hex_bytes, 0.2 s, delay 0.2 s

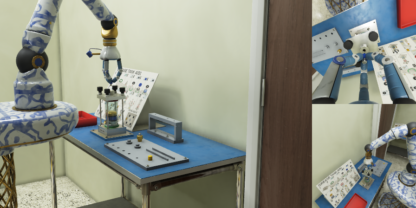R -201 231 1798, 0 100 0, 29 0 96, 9, tips 0 -11 145, 11 7 145, -12 7 146. Base. Camera 472, 0 19 98, 100 0 0

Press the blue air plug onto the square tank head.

80180186C800800800CFB800800800800800800800800800800800800
